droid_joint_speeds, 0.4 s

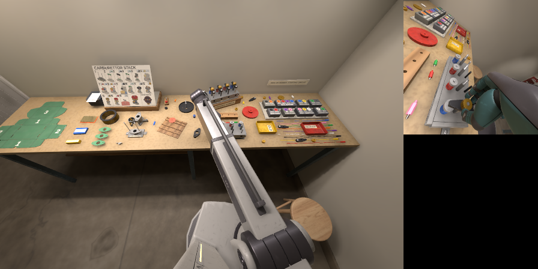R joints -38 87 216 -29 -111 126, 607 317 975, 0 0 -100, -5 -100 0, 20, tips 15 29 122, 23 64 123, 5 63 123, -8 28 64, -17 31 56. Torso joints 709. Base. Camera 22 197 1678, 54 19 -82, 34 -94 0

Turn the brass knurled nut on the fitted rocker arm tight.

[-0.06, -0.01, -0.173, -0.32, 0.89, -1.31, 0.70, 0.000, -0.009, 0.001, 0.001, 0.009, -0.001, 0.000, 0.011, -0.001, 0.000, 0.000, 0.000, 0.000, 0.000, 0.000, 0.000, 0.000, 0.000, 0.000]
